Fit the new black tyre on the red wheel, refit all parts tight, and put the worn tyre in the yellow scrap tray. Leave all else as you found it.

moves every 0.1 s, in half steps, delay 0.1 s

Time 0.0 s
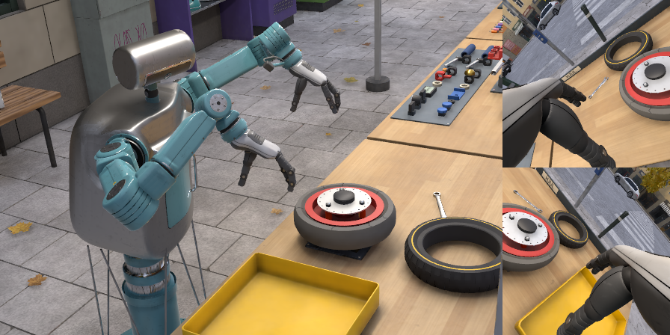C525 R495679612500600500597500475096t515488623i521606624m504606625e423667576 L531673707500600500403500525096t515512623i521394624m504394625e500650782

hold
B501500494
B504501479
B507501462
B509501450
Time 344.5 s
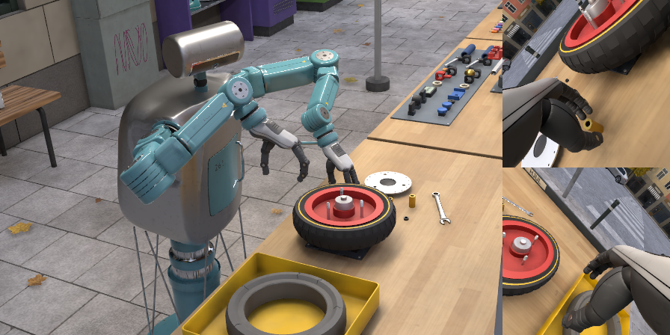C525 R505679623500600500592500460075t515502624i521592625m504592625e431659590 L548738707500600500434500575034t515478624i521428625m504429625e546673796

hold
Lt500497500i500502500m500502500
Lt500495500i500504500m500505500
Lt500495500i500504500
Lt500495500i500504500m500505500
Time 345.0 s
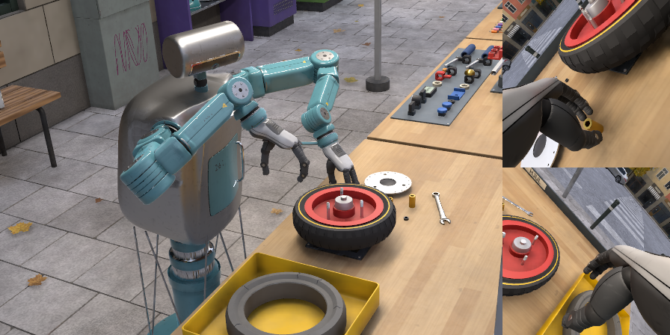C525 R505679623500600500592500460075t515502624i521592625m504592625e431659590 L548738707500600500434500575026t515474624i521432625m504433625e546673796

Lt500496500i500504500m500505500
Lt500496500i500504500m500505500
Lt500496500i500504500m500505500
Lt500496500i500504500m500505500
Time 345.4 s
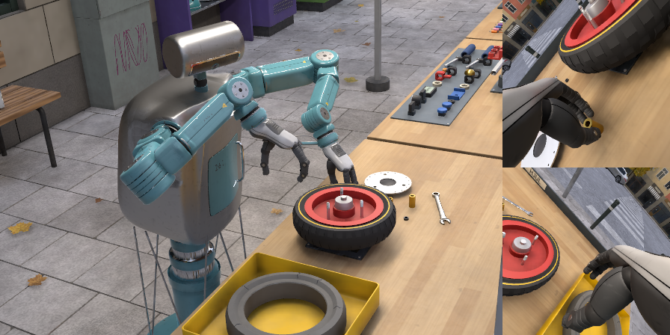C525 R505679623500600500592500460075t515502624i521592625m504592625e431659590 L548738707500600500434500575016t515469624i521436625m504439625e546673796

Lt500496500i500504500m500505500
Lt500501500i500505500m500501500
Li500505500m500499499
Li500505500
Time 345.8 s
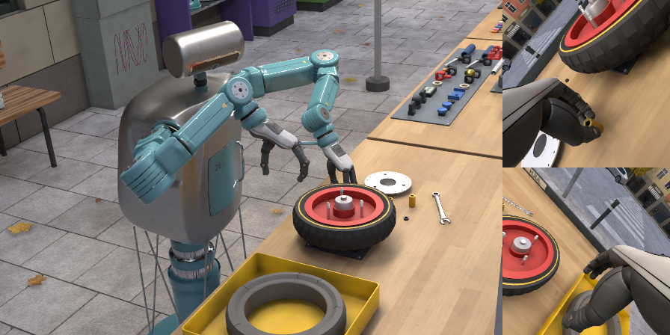C525 R505679623500600500592500460075t515502624i521592625m504592625e431659590 L548738707500600500434500575014t515470625i521441626m504441625e546673796

Lt500493498i500501499m500503499
Lt501488497i500502498m500504499
Lt501492498i500500499m500503500
Lt500493498i500502499m500503499
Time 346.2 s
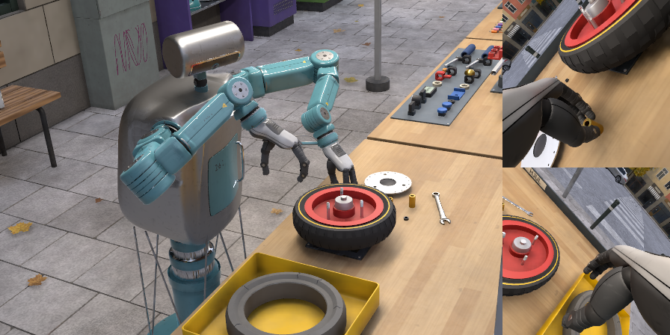C525 R505679623500600500592500460075t515502624i521592625m504592625e431659590 L548738707500600500434500575011t516467624i521441625m504441625e546673796

Li500503499m500504499
Lt500493498i500504499
Lm501505498
L500498500
L500488500
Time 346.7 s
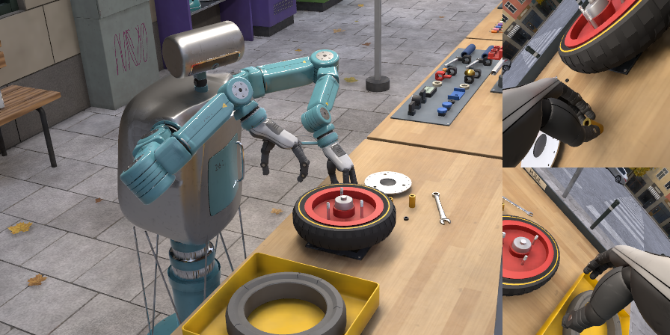C525 R505679623500600500592500460075t515502624i521592625m504592625e431659590 L548738707500600500434500575010t516467624i521442625m504441626e546673796

L500474500
L500458500
L500446500
L500426500
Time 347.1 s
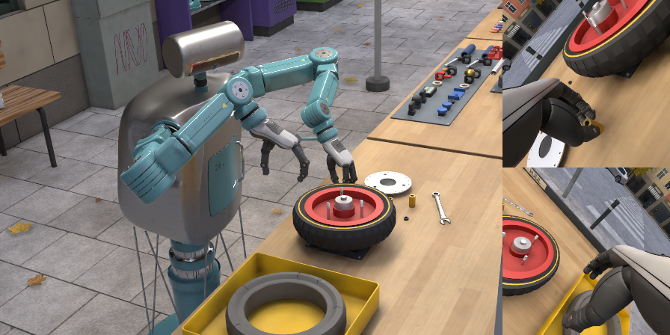C525 R505679623500600500592500460075t515502624i521592625m504592625e431659590 L548732707500600500433500575010t516467624i521442625m504441626e545669797

L500406500t500492498m500505498e489446508
L498392499t500491498i499504499m500506498e486440504
Re502500501 L500392496t500490497i499505498e486442501
L502412480502506501500m500506497
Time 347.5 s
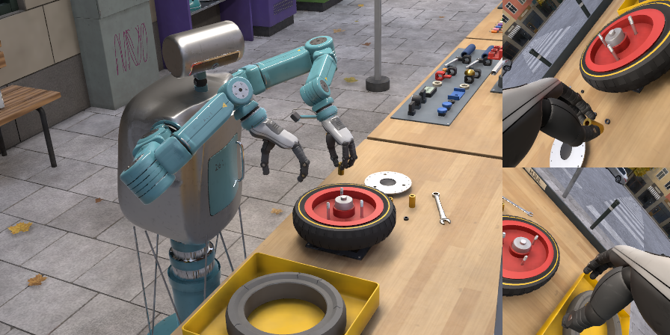C525 R505679623500600500592500460075t515502624i521592625m504592625e431659590 L548711707500600500434501575010t516467624i521442625m504441626e543657799

L504436459502510501500
L507466429500518500500
L510488403500524500500
L514500389500528500500
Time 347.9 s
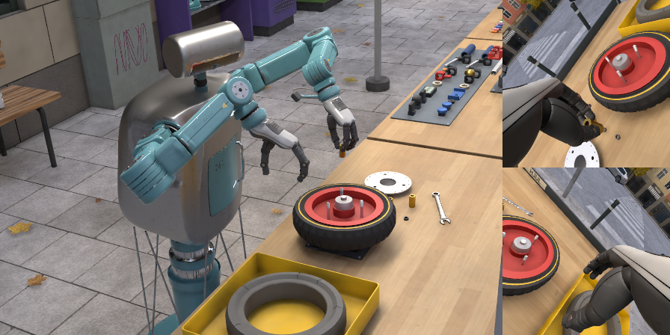C525 R505679623500600500592500460075t515502624i521592625m504592625e431659590 L549700696500600500441500581010t516467624i521443625m504442625e545653786

L512500383498528499500e510504398
L511500381498530499500e502506396
L513500381498530499500
L513502381498530499500
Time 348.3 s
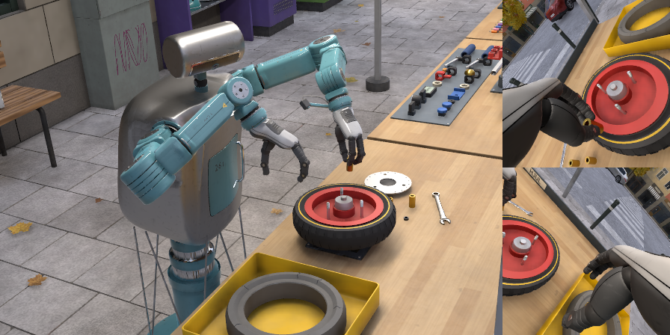C525 R505678623500600500592500460075t515502624i521592625m504592625e431659590 L551699668500600501463499593010t516467624i521442625m504442625e546655763

L514504389498528499500
L510502407498522499500
L508504431498516499500
L505512462498510499500
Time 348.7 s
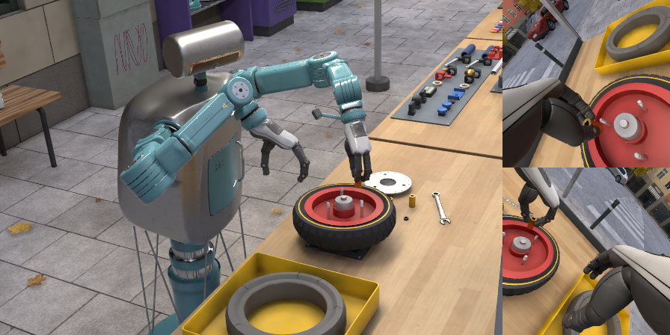C525 R505679623500600500592500460075t515502624i521592625m504592625e431659590 L553700650499600501478499597010t516467624i521442625m504442625e541661743

L504518484
L502512496
L500506500
hold
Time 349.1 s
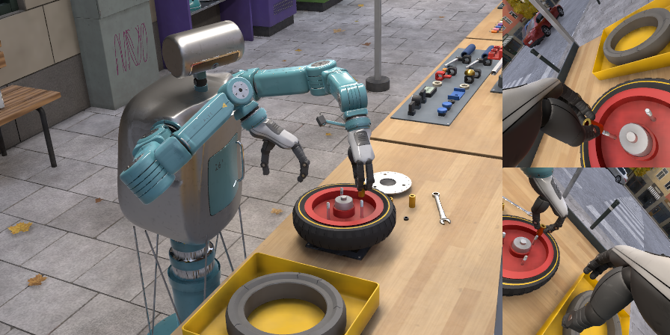C525 R506679623500600500592500460075t515502624i521592625m504592625e431659590 L554703646500600500481500598010t516467624i521442625m504442625e540663741

Lt499493499i500502500m501505498
hold
L502508501t499493498
L503518504
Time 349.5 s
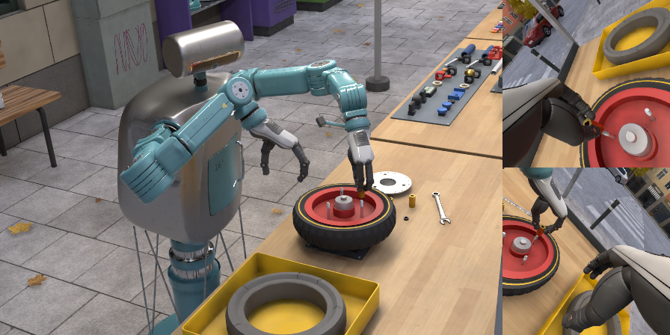C525 R505679623500600500592500460075t515502624i521592625m504592625e431659590 L554703646500600500481500598010t516467625i521442625m504441625e540663741

L503522504
L502518501
L500514500t499492498e502502501
L500512500e501498503
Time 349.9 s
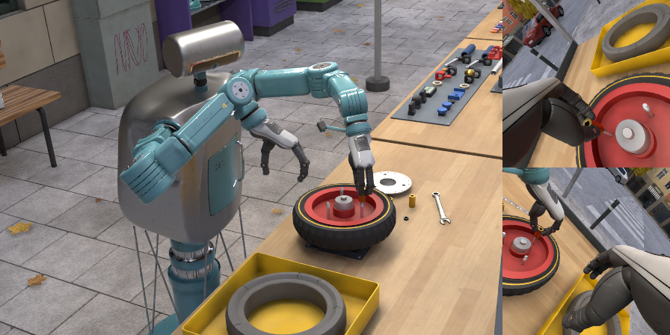C525 R505679623500600500592500460075t515502624i521592625m504592625e431659590 L554707647500600500481500598010t516467624i521442625m504441625e541665742

Lt499491498i500503499
hold
Lm500506497
hold
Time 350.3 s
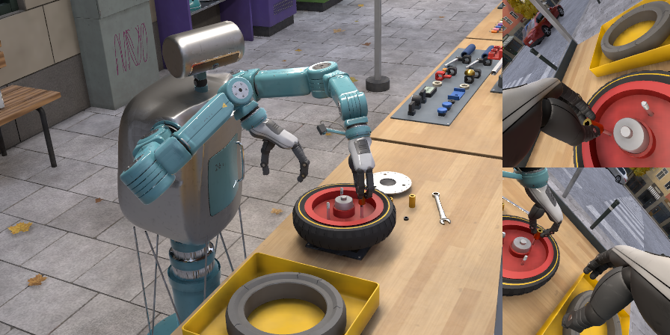C525 R505679623500600500592500460075t515502624i521592625m504592625e431659590 L554708647500600500481500598010t515467625i521442625m504441625e541665742

L500502500
L500514500t500490497
L500528500
L500536500i500503499
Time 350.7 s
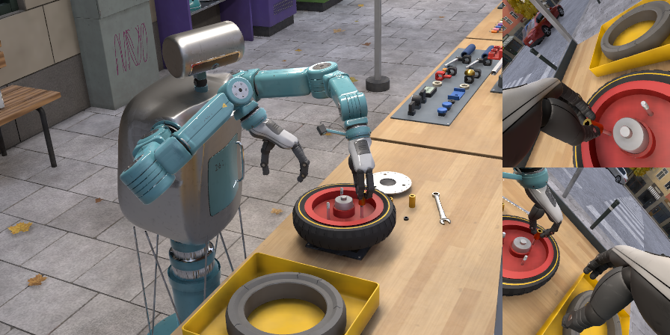C525 R505679623500600500592500460075t515502624i521592625m504592625e431659590 L554710647500600500481500598010t515467625i521442625m504442625e542666742

L500536500i500504498
L502532501
L502524501
L500512500
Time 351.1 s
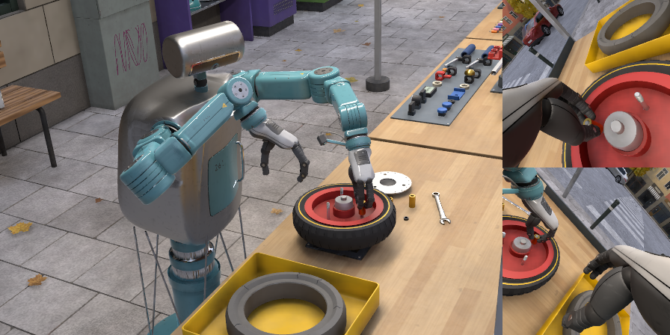C525 R505679623500600500592500460075t515502624i521592625m504592625e431659590 L554717647500600500481500598010t516467625i521443625m504442625e542670742

L500504500t498493498i499501500m501505498
hold
hold
Lt499495498m500504498
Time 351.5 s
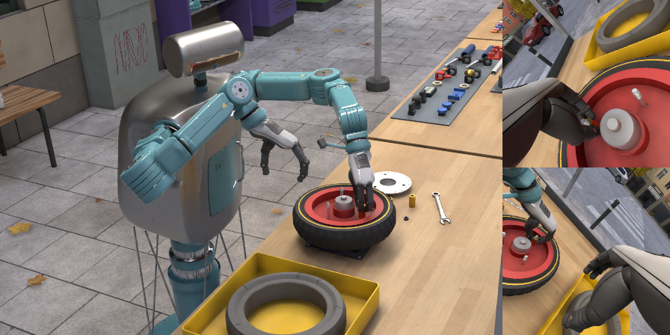C525 R505679623500600500592500460075t515502624i521592625m504592625e431659590 L554718647500600500481500598010t516467625i521442625m504441625e542670742

Lt500498500i500501500m500501500
Lt500501500i500499500m500499500
Lt500501500m500499500
Lt500502500i500498500m500498500
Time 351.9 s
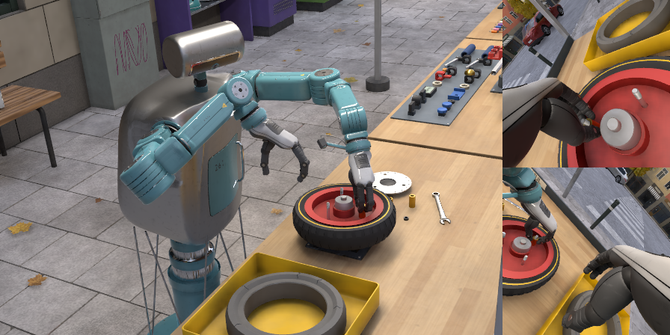C525 R505679623500600500592500460075t515502624i521592625m504592625e431659590 L554718647500600500481500598014t516469625i521441625m504440625e542670742

Lt500502500i500497500m500498500
Lt500505500i500494500m500494500
Lt500507500i500492500m500492500
Lt500505499
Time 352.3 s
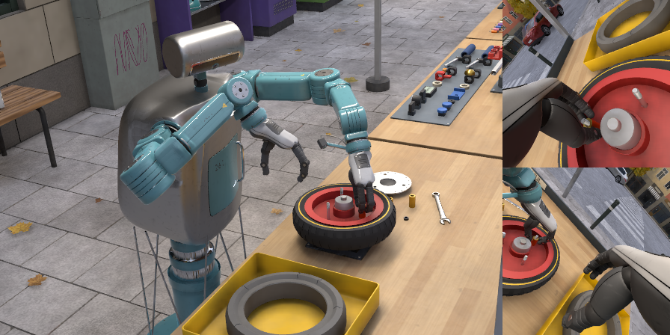C525 R505679623500600500592500460075t515502624i521592625m504592625e431659590 L554718647500600500481500598024t516473625i521435625m504434625e542670742

Li500496500
hold
hold
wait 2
L500486500t499502500i500498500m500498500
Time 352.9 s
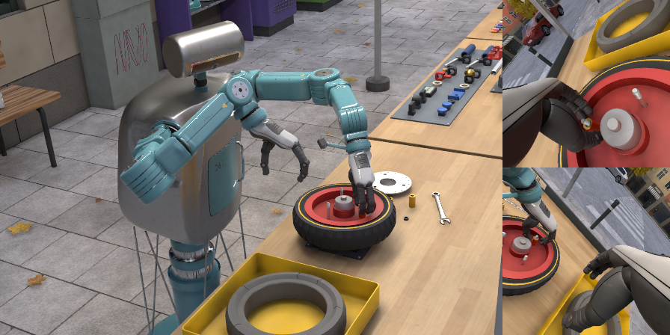C525 R505679623500600500592500460075t515502624i521592625m504592625e431659590 L554718647500600500481500598030t516476624i521431625m504431625e542670742

L502474501
L508468507501498498500m500498500
L517472519501494498500
L538492539500484500500e513484535
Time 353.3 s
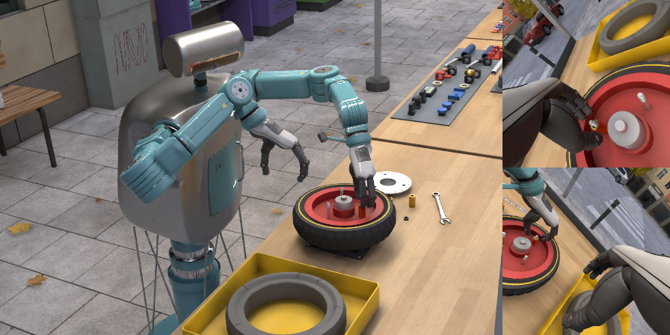C525 R505679623500600500592500460075t515502624i521592625m504592625e431659590 L556713648500600500479500598033t515477624i521429625m504429625e542667743

L558512557500476500500
L570526573500470500500
L578530582500466500500
L583530585500464500500
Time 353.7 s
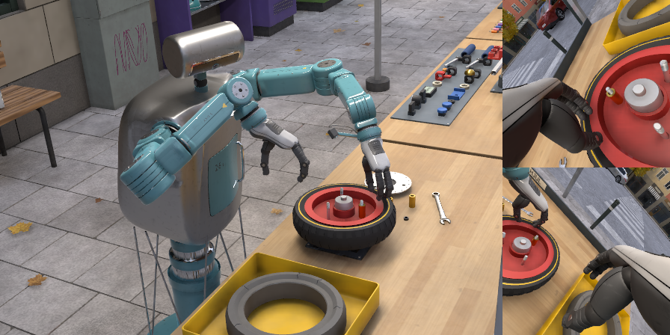C525 R505679623500600500592500460075t515502624i521592625m504592625e431659590 L570717663500600500459500591034t515478624i521429625m504429625e547667756

L585530586500464500500e512506561
L585534586500464500500e508506555
L580530583500466500500e506506547
L568526572500472500500
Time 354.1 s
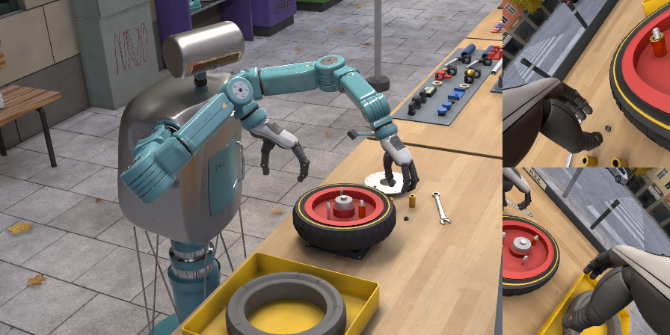C525 R505679623500600500592500460075t515502624i521592625m504592625e431659590 L588723681500600500436500577034t515477624i521429625m504429625e549669768

L554520555500478500500
L533520532500486500500
L515520515501492498500
L504514505
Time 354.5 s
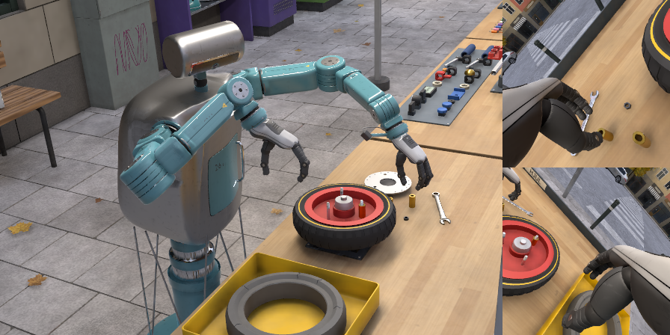C525 R505679623500600500592500460075t515502624i521592625m504592625e431659590 L596728689500600500428500569034t515477624i521429625m504429625e549671772

hold
hold
hold
L500512500
L501524503
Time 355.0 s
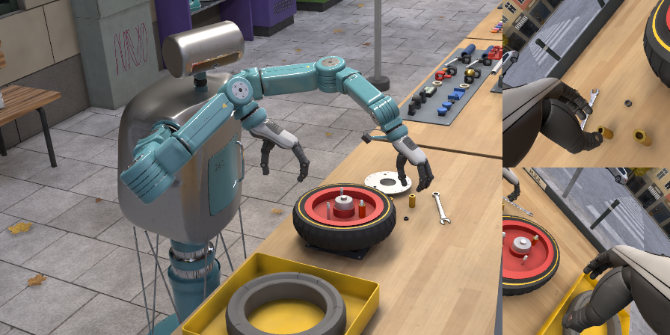C525 R505679623500600500592500460075t515502624i521592625m504592625e431659590 L596729689501600500427501569034t515477624i521429625m504429625e549672772

L501534503
L501536503
L500532500
L500526500
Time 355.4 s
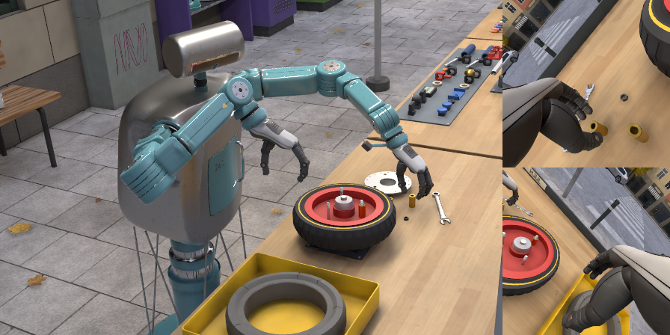C525 R505679623500600500592500460075t515502624i521592625m504592625e431659590 L596736690500600500427500569034t515477624i521429625m504429625e550676772

L500514500
hold
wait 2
Lt500496500i500504500m500505500
hold
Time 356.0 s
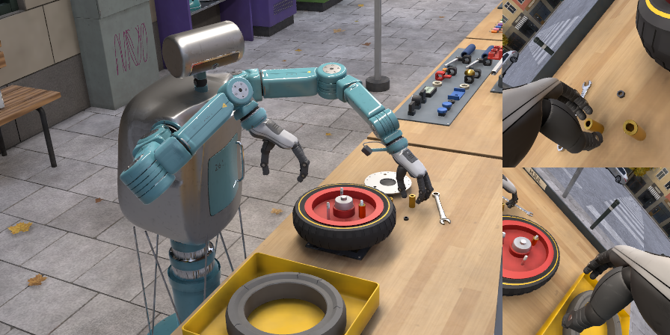C525 R505679623500600500592500460075t515502624i521592625m504592625e431659590 L596738690501600500427501569033t515477624i521429625m504429625e550677772

Li500504500m500505500
Lt500497500i500504500m500505500
Lt500497500i500504500m500505500
Li500504500m500505500
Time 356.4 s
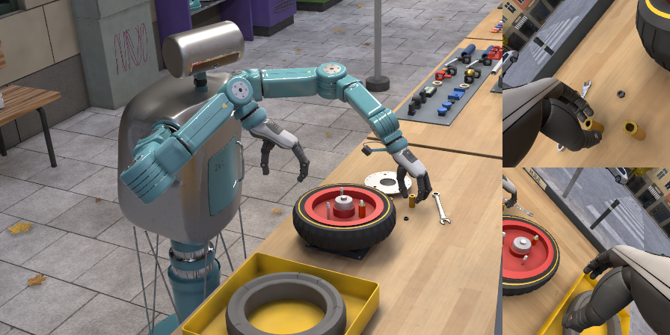C525 R505679623500600500592500460075t515502624i521592625m504592625e431659590 L596738690501600500427500569023t515473624i521435625m504436625e550677772

Lt500497500i500504500m500505500
Lt500497500i500504500m500505500
Lt500497500i500505500m500505500
Lt500497500i500505500m500506499
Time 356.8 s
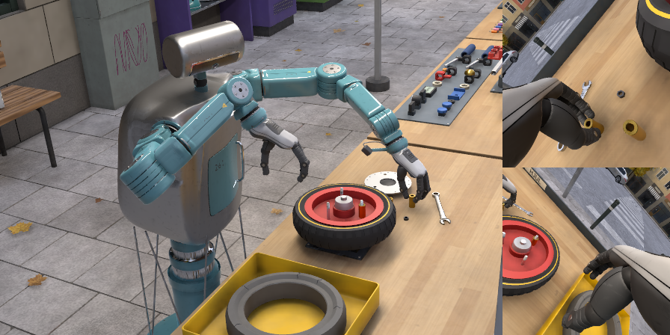C525 R505679623500600500592500460075t515502624i521592625m504592625e431659590 L596738690501600500427501569014t515470624i521440625m504441626e550677772

Lt500501500i500505500m500500499
Lt500499500i500501500m500501499
Lt500494499i500502499m500502499
Lt501491498i500503498m500504499
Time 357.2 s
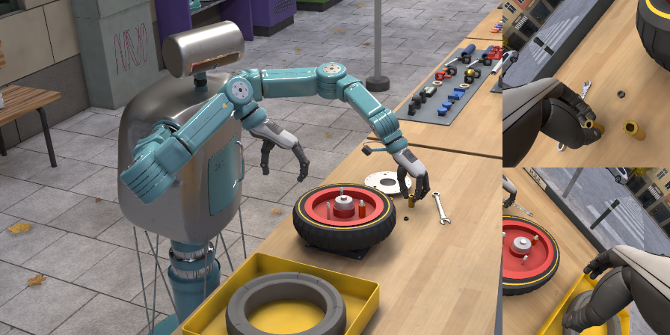C525 R505679623500600500592500460075t515502624i521592625m504592625e431659590 L596738690501600500427501569013t515471624i521443626m504443625e550677772

hold
Lt500492498i500504499m500504499
hold
hold
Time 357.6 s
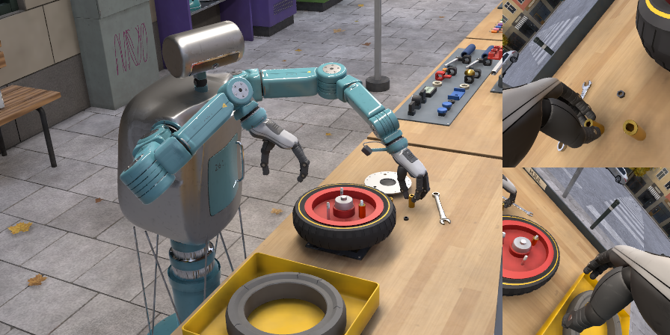C525 R505679623500600500592500460075t515502624i521592625m504592625e431659590 L596738690501600500427501569011t516469624i521443625m504443626e550677772

hold
L500488500
L500474500
L500458500e501472498
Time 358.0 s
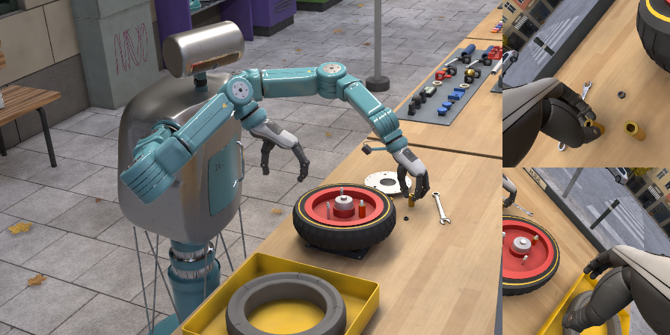C525 R505679623500600500592500460075t515502624i521592625m504592625e431659590 L596736689500600500427500569011t515469624i521443625m504443626e550676772

L500444500502500501500
L500422500t500491498i499504498m501505498
L500404500t500490497i499505498
L500390500t500489497
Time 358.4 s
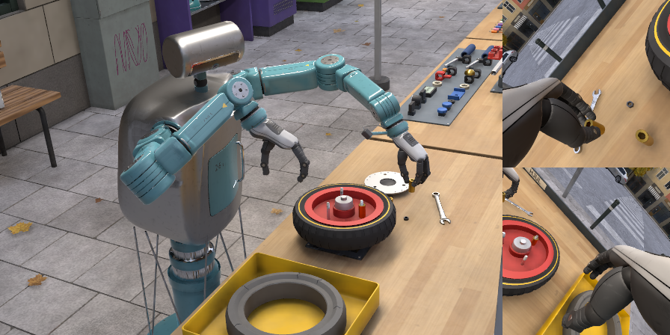C525 R505679623500600500592500460075t515502624i521592625m504592625e431659590 L596720689500600500428500569010t515469624i521443625m504443626e549668773

L496390498e491450495
L483412486500504500500e490458492
L463440473500508500500t500490497e492470489
L437470456500514500500e494480485
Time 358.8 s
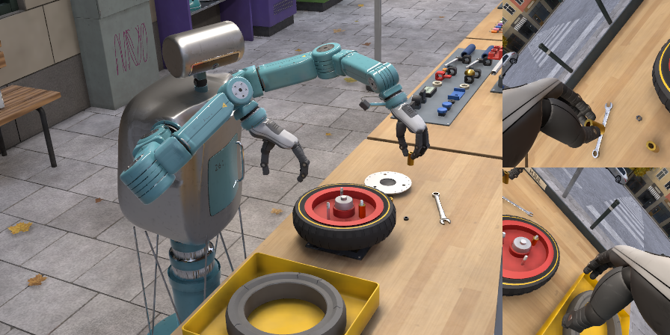C525 R505679623500600500592500460075t515502624i521592625m504592625e431659590 L592701687500600500429500571010t515468624i521443625m504443626e547659771

L417488443500518500500e494480478
L403498435500520500500
L400500433499520502500
L401502431499520502500t500493498i500503499
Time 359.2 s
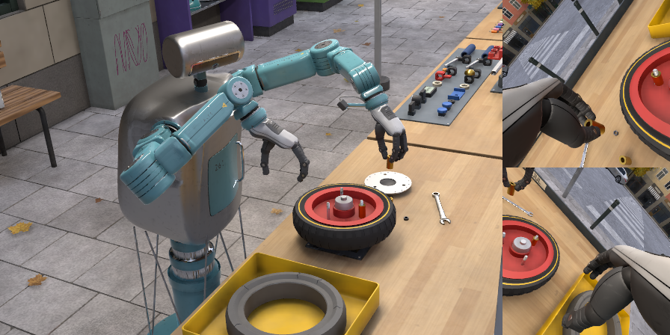C525 R505679623500600500592500460075t515502624i521592625m504592625e431659590 L573700674500600500440500580010t516468624i521443625m504443626e546656765

L401500431499520502500
L398500432500520500500e486488447
L398500432500522500500e482486442
L403500432500522500500e478490436
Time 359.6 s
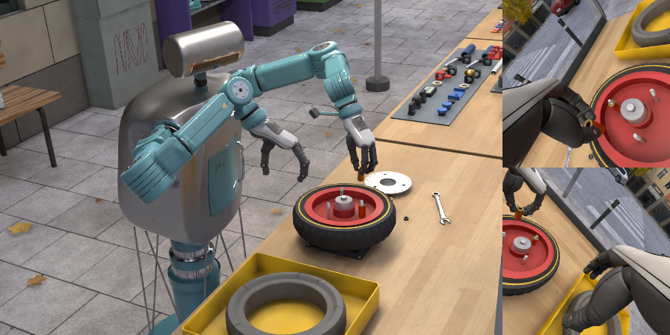C525 R505679623500600500592500460075t515502624i521592625m504592625e431659590 L551700659500600500453500588011t515469624i521443625m504443626e543654754

L408500435499520502500e478496440
L422500448499516502500
L442502461500512500500
L467508477
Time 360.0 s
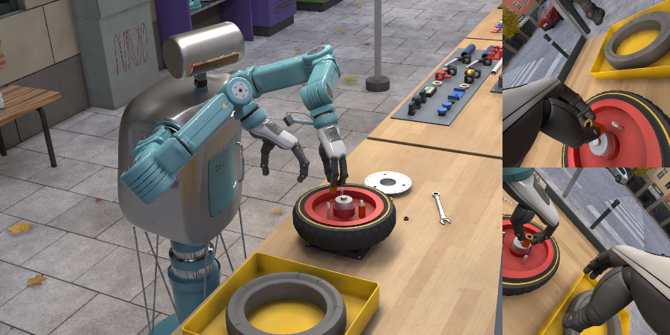C525 R506679623500600500592500460075t515502624i521592625m504592625e431660590 L534700648500600500464500593011t515469624i521443625m504443626e539653743

L484518491
L496516498499502502500
hold
hold
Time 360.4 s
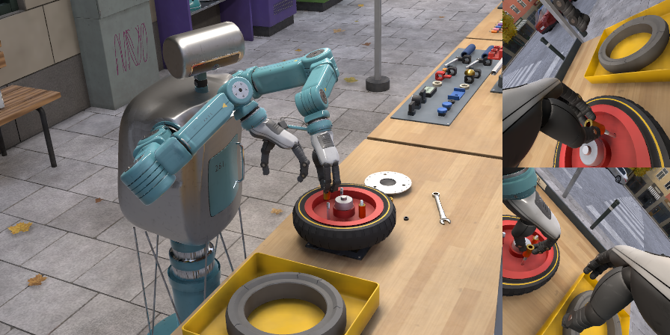C525 R506679623500600500592500460075t515502624i521592625m504592625e431660590 L532703647499600500466500594011t515469624i521443625m504443626e539655741

hold
L500508500
L502518501
L502522501501498498500
L500518500
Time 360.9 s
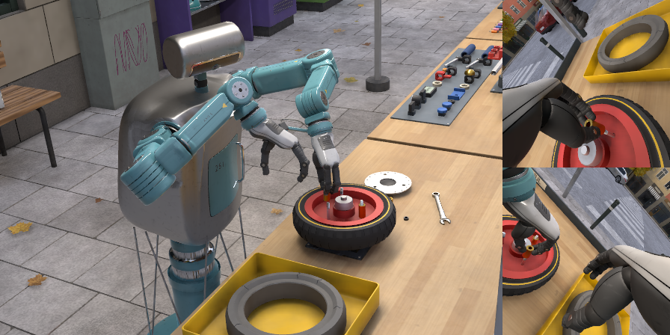C525 R505679623500600500592500460075t515502624i521592625m504592625e431660590 L532705647500600500466500594011t515469624i521443625m504443626e539656741

L498514499
L500516500t500491498
L503514499t500490497i500504499
Lt500489497m500505498
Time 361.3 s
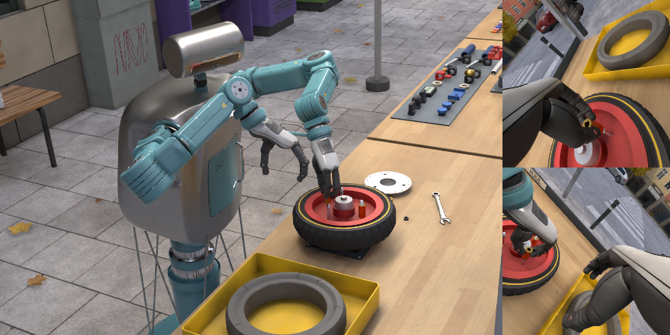C525 R505679624500600500592500460075t515502624i521592625m504592625e431660590 L532707647500600500465500594010t516469624i521444625m504444626e539657741

hold
Lt499491498
L499502502t499493498i500503499
L499514502
